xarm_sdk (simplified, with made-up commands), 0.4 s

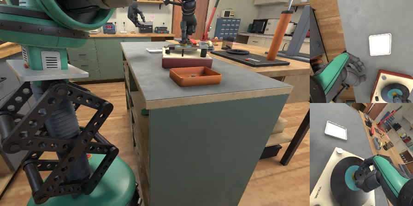R 598 -179 970, -1 1 -100, 91 42 0, 32, tips 15 23 124, 24 70 125, 6 70 125, -10 43 55, -22 42 50. L 587 133 1050, 0 -82 -57, 0 -57 82, 14, tips 15 -32 125, 24 -61 125, 6 -61 125, -10 -40 66, -21 -39 60. Base. Camera -158 -677 1057, 65 60 -47, 69 -73 1
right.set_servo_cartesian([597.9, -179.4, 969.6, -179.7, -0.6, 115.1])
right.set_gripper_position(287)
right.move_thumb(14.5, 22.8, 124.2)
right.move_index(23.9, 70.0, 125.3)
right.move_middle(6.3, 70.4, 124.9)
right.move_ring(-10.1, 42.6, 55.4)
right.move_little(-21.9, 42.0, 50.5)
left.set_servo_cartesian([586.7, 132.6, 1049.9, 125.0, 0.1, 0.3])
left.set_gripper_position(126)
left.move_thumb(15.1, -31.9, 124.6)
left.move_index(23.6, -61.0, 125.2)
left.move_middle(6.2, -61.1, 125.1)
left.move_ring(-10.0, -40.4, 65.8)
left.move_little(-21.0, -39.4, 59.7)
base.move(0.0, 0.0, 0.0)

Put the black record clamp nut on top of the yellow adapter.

right.set_servo_cartesian([598.5, -178.3, 968.2, -179.4, -0.2, 67.2])
right.set_gripper_position(154)
right.move_thumb(17.6, 49.1, 116.7)
right.move_index(21.8, 55.8, 121.8)
right.move_middle(6.0, 57.7, 120.8)
right.move_ring(-10.5, 42.1, 55.7)
right.move_little(-21.2, 41.5, 50.9)
left.set_servo_cartesian([586.7, 132.3, 1050.1, 125.0, 0.1, 0.3])
left.move_thumb(14.3, -31.3, 124.9)
left.move_middle(6.2, -60.9, 125.1)
left.move_ring(-10.0, -40.4, 64.9)
left.move_little(-20.7, -39.4, 59.8)
base.move(-0.1, -0.1, 0.0)
